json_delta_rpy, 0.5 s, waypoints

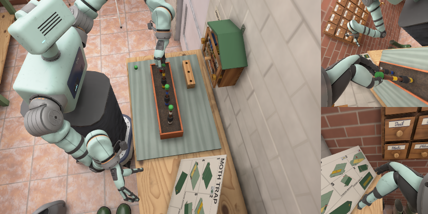R 430 -412 1044, 75 -2 -66, -4 -100 -2, 81, tips 13 -10 103, 18 89 104, 3 90 105. L 469 89 1070, 25 -9 -96, 25 97 -3, 14, tips 14 -28 104, 20 -55 105, 5 -54 105. Base. Camera 531 -505 1857, -6 44 -90, 99 10 -2

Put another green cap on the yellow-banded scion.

{"right": {"position": {"x": -0.1, "y": -0.1, "z": -0.1}, "rotation": {"roll": 0.1, "pitch": 0.0, "yaw": 0.0}}, "left": {"position": {"x": 1.4, "y": 3.7, "z": -7.5}, "rotation": {"roll": 2.0, "pitch": -2.3, "yaw": 0.0}, "grip": 0.00, "thumb": {"thumb_x": 0.3, "thumb_y": -4.7, "thumb_z": -1.5}, "index": {"index_x": -0.4, "index_y": 2.3, "index_z": -0.5}, "middle": {"middle_x": 0.0, "middle_y": 2.7, "middle_z": -0.8}}, "base": {"forward": 0.0, "left": -0.2, "turn_left": 0.0}}
